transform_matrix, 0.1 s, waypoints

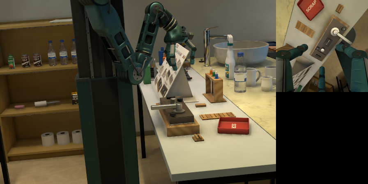R -77 319 1079, -2 10 -99, 1 -99 -10, 90, tips 0 -53 152, 46 26 152, -46 27 152. Base. Camera 1400 40 1373, -96 6 -26, 8 99 -7
matrix: 1.000 0.012 -0.020 -0.077 0.014 -0.995 0.099 0.319 -0.019 -0.100 -0.995 1.079; gripper: 0.090; thumb: 0.000 -0.053 0.152; index: 0.046 0.026 0.152; middle: -0.046 0.027 0.152
base: 0.000 0.000 0.000

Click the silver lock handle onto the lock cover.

done
